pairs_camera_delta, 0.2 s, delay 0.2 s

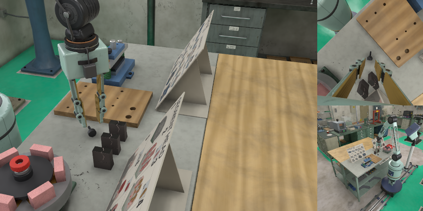R -211 34 984, -2 82 57, 89 -24 38, 40. Base. Camera 1515, 2 -83 -56

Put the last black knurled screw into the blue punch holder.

position x=+0 y=+11 z=+2 rotation rx=-0.8 ry=-0.2 rz=-0.2
